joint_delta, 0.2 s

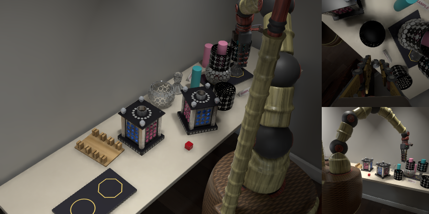R joints 31 23 22 78 -8 55 -92, 580 -360 1012, -4 -11 -99, 91 -41 1, 21. Torso joints 222. Base. Camera -546 820 2056, 63 -42 -65, -52 -85 5

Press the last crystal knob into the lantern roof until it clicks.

R460457513545503495540479 B500500500
